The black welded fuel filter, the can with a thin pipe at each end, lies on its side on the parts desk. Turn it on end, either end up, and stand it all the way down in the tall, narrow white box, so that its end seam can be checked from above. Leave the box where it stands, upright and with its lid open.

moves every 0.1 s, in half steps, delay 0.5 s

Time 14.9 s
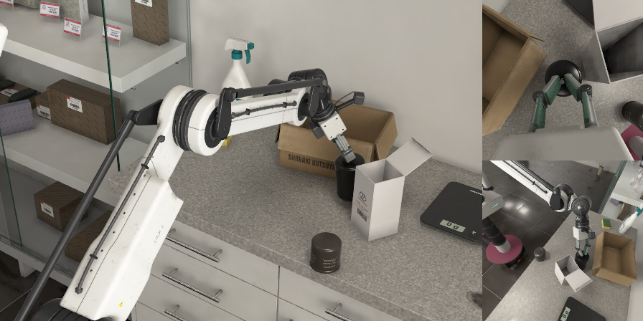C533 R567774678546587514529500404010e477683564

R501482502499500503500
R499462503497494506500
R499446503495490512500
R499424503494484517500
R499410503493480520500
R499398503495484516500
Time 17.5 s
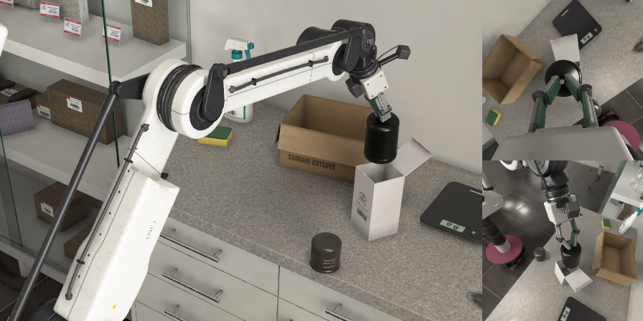C533 R580730651538588528541511410010e476657536

hold
hold
hold
R499504498502500499500
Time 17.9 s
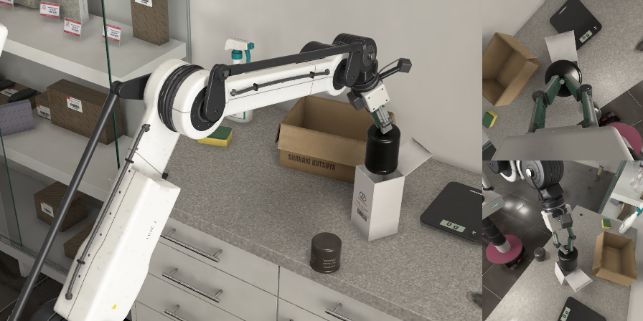C533 R581736650538588529541512410010e477657536

R499508498
R499512498
R500512500
R499512498
R496508493
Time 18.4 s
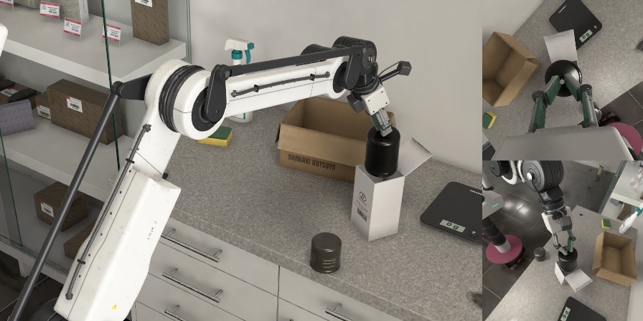C533 R581737650538588529541512410010e477657536

R495504491
R496500493498500501500
R499500498495500503500
R502502503490500503500
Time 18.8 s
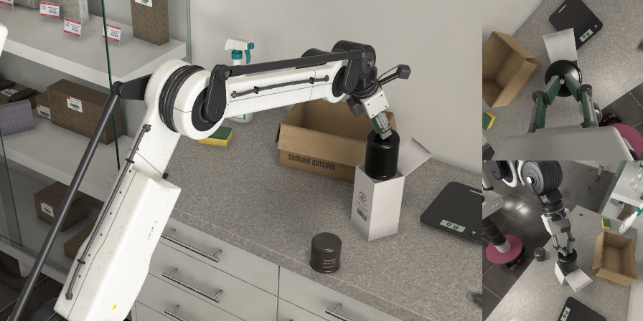C533 R581739649538588529541512410010e477657536

R505502509489500504500
R504502511489500504500
R504504511490500503500
R504504511490500503500
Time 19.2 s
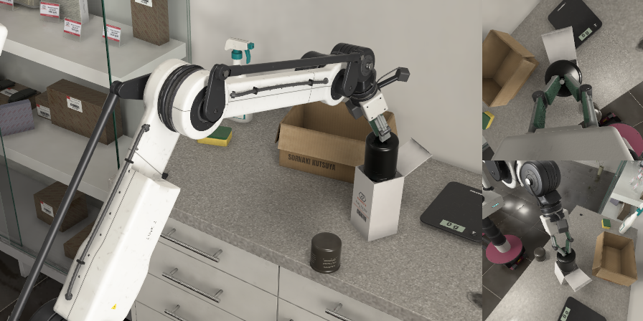C533 R581740648538588529541512410010e476657536

R504504511490500503500
R504504511490500503500
R503506510490500503500
R502508508492500502500
